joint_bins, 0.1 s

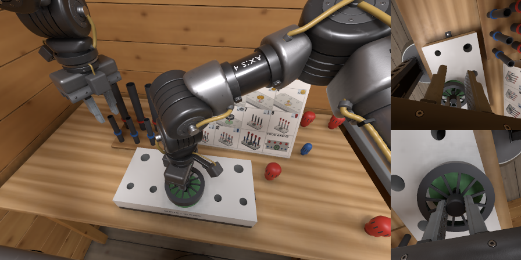R joints 112 -13 -102 110 -67 14 133, 349 74 132, 0 0 -100, -99 15 0, 26. L joints 143 39 -117 125 -74 37 54, 411 270 307, 0 0 -100, 88 -47 0, 28. Torso joints 703. Base. Camera 129 12 579, 68 10 -73, 14 -99 0

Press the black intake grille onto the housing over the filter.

126 127 126 128 129 125 128 0 128 128 128 128 128 128 128 66 128 128 128 128
